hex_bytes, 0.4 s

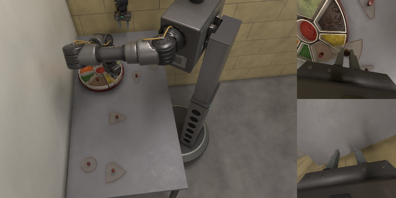R -181 1131 1347, 0 100 0, -99 0 12, 44. L -220 1137 903, 0 100 0, 76 0 -66, 16. Base. Camera 1257, 0 84 54, 100 0 0

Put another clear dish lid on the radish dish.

8008008008008008009917FA5F09298127FEAA4FFF800800800
